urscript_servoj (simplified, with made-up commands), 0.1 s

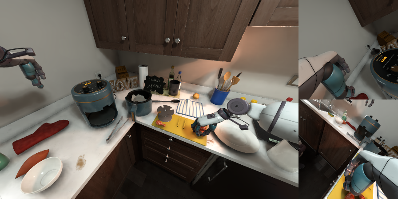R joints 84 78 -88 113 110 -51 -53, 525 -325 1005, 0 0 -100, 24 97 0, 15, tips 22 39 152, 34 72 154, 8 77 154. L joints 15 108 4 120 62 -66 73, 599 550 1330, 21 13 -97, -82 -51 -25, 49, tips 22 -23 153, 30 -93 154, 6 -93 154. Torso joints 551. Base. Head 0 36. Camera 139 0 1547, 81 0 -59, 0 -100 0
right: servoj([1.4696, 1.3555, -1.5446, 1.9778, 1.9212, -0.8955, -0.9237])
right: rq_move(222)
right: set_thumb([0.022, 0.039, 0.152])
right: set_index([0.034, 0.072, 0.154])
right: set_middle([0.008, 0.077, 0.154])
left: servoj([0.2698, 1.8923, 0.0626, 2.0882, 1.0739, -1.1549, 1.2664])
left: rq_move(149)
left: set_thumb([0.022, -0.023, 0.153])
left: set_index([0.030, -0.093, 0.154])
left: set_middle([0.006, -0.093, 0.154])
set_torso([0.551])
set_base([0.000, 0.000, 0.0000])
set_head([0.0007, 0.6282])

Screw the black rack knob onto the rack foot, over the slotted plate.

right: servoj([1.5162, 1.2781, -1.4958, 1.9013, 2.0405, -1.1178, -1.1452])
right: rq_move(255)
right: set_thumb([0.025, 0.065, 0.144])
right: set_index([0.031, 0.058, 0.149])
right: set_middle([0.008, 0.065, 0.149])
left: servoj([0.2663, 1.8932, 0.0650, 2.0861, 1.0747, -1.1530, 1.2662])
left: rq_move(150)
left: set_middle([0.006, -0.093, 0.155])
set_base([0.000, 0.000, 0.0001])
